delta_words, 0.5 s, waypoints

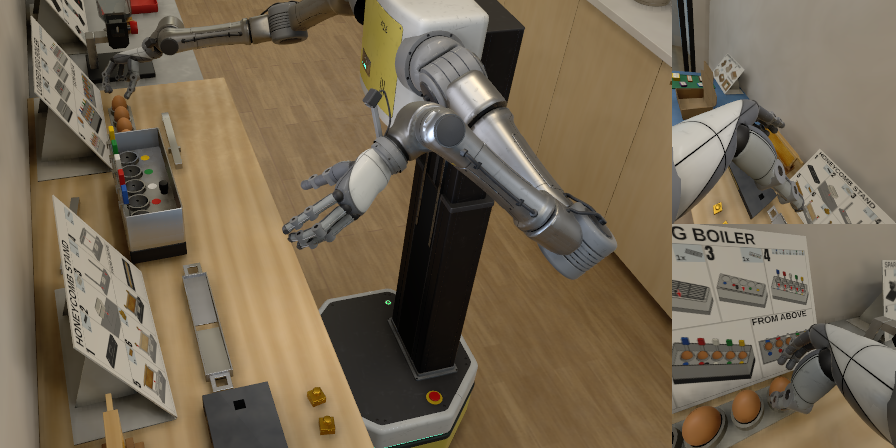R -564 1190 1945, -24 84 -48, -92 -4 38, 44, tips 14 21 134, 25 80 135, 7 81 135, -11 43 71. L -13 772 947, -82 56 13, 12 -5 99, 104, tips 9 10 133, 25 -112 135, 6 -113 135, -11 -113 131. Base. Camera 1267, 4 65 76, 100 -6 0

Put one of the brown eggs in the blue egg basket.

R left 1 down 24 close 15t502508500i500492500m500492500r500500499 L right 0 B500500500
